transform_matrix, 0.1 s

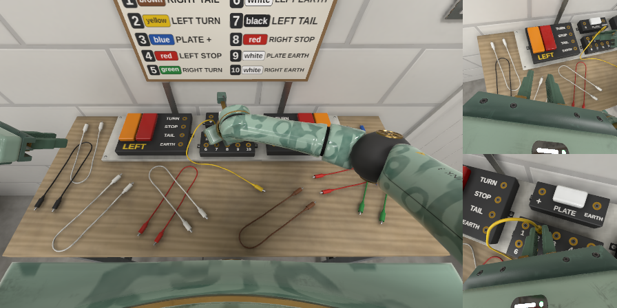R 538 46 61, 52 27 -81, 50 -87 3, 11. L 387 403 223, 56 -25 -79, -42 -91 -1, 26. Base. Head 0 57. Camera 105 0 604, 54 0 -84, 0 -100 0
right matrix: 0.692 0.500 0.521 0.538 0.418 -0.866 0.275 0.046 0.589 0.028 -0.808 0.061; gripper: 0.011
left matrix: 0.712 -0.418 0.564 0.387 -0.332 -0.909 -0.254 0.403 0.619 -0.006 -0.786 0.223; gripper: 0.026
base: 0.000 0.000 0.000
head: 0.002 1.000

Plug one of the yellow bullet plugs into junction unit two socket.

right matrix: 0.701 0.500 0.509 0.539 0.423 -0.866 0.269 0.045 0.575 0.027 -0.818 0.046; gripper: 0.000
left matrix: 0.713 -0.418 0.563 0.389 -0.331 -0.909 -0.254 0.403 0.618 -0.005 -0.786 0.222
